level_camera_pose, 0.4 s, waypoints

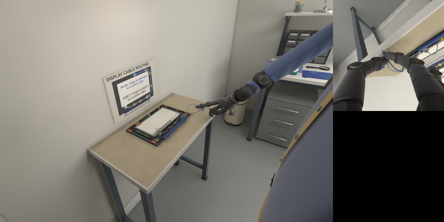R 263 608 939, -51 75 43, -86 -43 -28, 48, tips 0 -12 172, 15 0 171, -15 118 163. Base. Camera 1468, -3 52 85, 100 5 0
R566652485449575543414457472048t500500500i500500500m500500500 B500500500

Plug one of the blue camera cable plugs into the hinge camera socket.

R559651486435567536425451455033t500504498i500498499m500501499
